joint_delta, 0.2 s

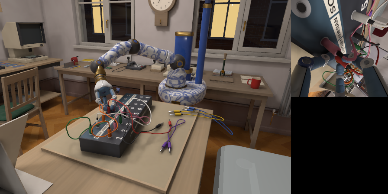R joints 61 67 57 66 0 49 -74, 693 -195 102, 57 54 -62, 50 36 78, 18, tips 0 -21 147, 12 6 146, -13 9 147. Torso joints 507. Base. Camera 1405 236 478, -88 -31 -36, -33 94 1

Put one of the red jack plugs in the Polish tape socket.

R499501499499499499501485t500498500i500502498m501501498
